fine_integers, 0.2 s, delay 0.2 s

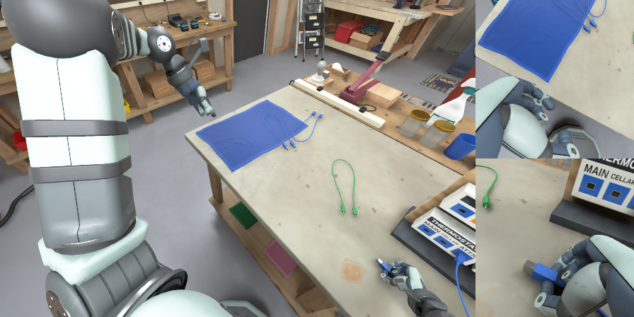R 483 -264 0, 23 52 -82, 91 -41 0, 4, tips 15 26 91, 15 49 92, 5 37 62, -8 34 56. L 461 329 351, -20 -80 -57, -58 -38 72, 19, tips 14 -17 90, 14 -62 91, 5 -36 63, -8 -34 56. Base. Head 32 49. Camera 121 41 681, 56 35 -75, 53 -85 0
48346,-26369,44,-22913,-14802,-7128,396,1457,2628,9135,1509,4895,9248,528,3672,6214,-844,3363,5551,46076,32911,35131,20376,-7840,1440,1901,1360,-1745,9048,1365,-6173,9142,509,-3639,6252,-814,-3397,5565,0,0,0,5598,8495

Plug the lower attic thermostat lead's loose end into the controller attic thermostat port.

48335,-26368,20,-22911,-14801,-7125,0,1558,3656,8607,1711,3813,8616,529,3672,5914,-844,3366,5212,46075,32902,35134,20381,-7841,1437,1918,1360,-1725,9048,1351,-6177,9135,509,-3640,6263,-814,-3389,5563,-3,-10,2,5570,8495
